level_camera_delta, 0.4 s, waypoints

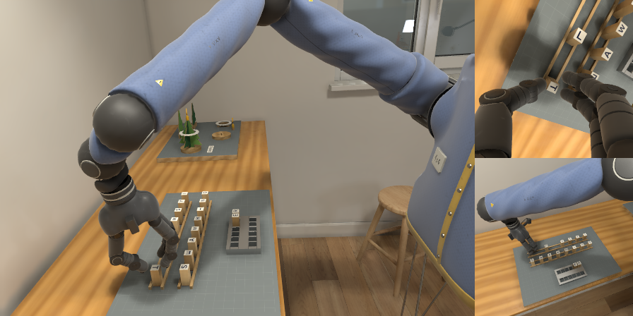R -209 459 606, 12 97 20, 91 -19 36, 23, tips 0 -23 176, 15 22 178, -15 22 178. Base. Camera 543, -2 37 93, 100 6 0

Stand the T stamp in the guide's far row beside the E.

R500516500500500500496t500501500i500499500m500499500 B500500500
